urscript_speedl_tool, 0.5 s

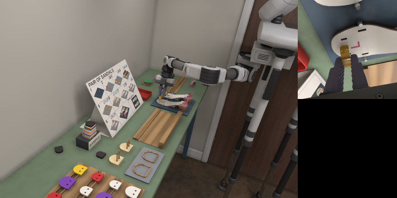R 155 702 1377, -12 95 -29, 92 0 -39, 14. Base. Camera 761, 5 47 88, 99 -11 0

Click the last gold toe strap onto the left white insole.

speedl(in_tool([0.009, 0.001, 0.008, 0.00, -0.07, -0.01]), a=5)
rq_move(237)
set_base([0.000, 0.000, 0.000])
